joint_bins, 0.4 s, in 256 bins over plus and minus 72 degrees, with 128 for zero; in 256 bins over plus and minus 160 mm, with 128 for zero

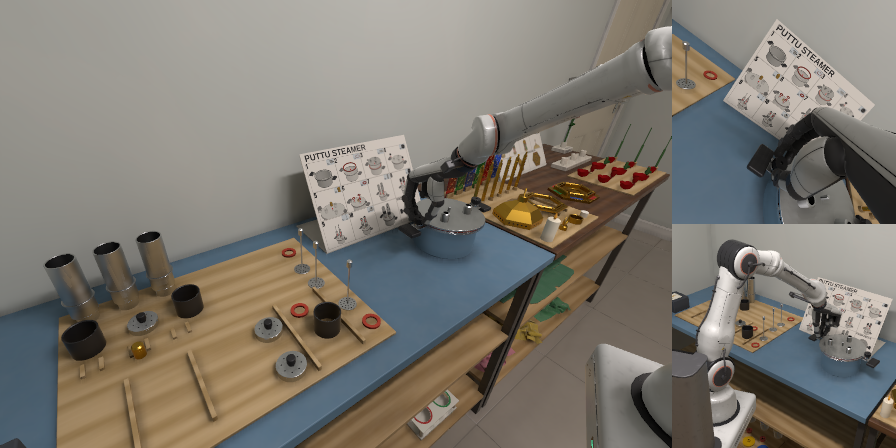R joints 30 14 110 8 23 -25, 612 -275 131, 0 0 -100, 92 -38 0, 18, tips 21 47 176, 33 87 178, 9 86 177, -14 57 90, -30 56 81. Torso joints 527. Base. Camera 383 532 571, 46 -73 -50, -84 -54 2

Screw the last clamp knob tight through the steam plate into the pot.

123 127 130 87 127 185 5 129 133 126 128 127 128 127 126 127 128 129 123 127 129 124 128 128 128 128
